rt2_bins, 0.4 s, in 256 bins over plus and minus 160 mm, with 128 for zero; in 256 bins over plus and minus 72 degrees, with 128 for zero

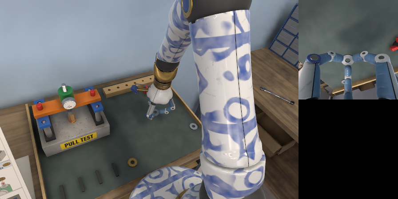R 446 -95 841, 0 1 -100, 50 -86 -1, 25, tips 0 -21 132, 18 10 132, -17 10 132. Base. Camera 42 229 1453, 56 -40 -73, -47 -88 11

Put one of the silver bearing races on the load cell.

0 138 161 190 128 128 128 236 128 128 128 128 128 128 128 128 128 128 128 128
